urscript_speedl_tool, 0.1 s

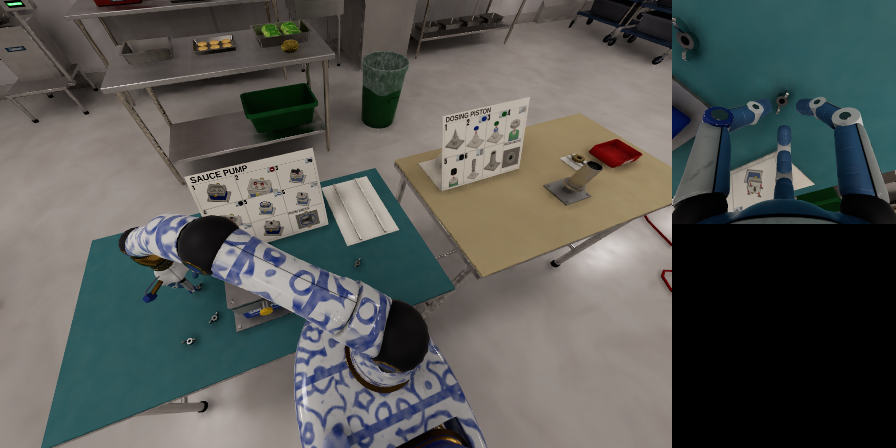R -468 754 307, 0 100 1, -73 -1 69, 33, tips 0 -25 147, 21 12 147, -21 13 147. Base. Head -20 54. Camera 809, 0 81 58, 100 0 0

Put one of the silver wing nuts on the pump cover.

speedl(in_tool([-0.001, -0.001, 0.005, 0.00, -0.01, -0.11]), a=5)
rq_move(194)
set_thumb([0.000, 0.000, 0.000])
set_index([0.000, 0.000, 0.000])
set_middle([0.000, 0.000, 0.000])
set_base([0.000, 0.000, 0.00])
set_head([0.00, 0.00])
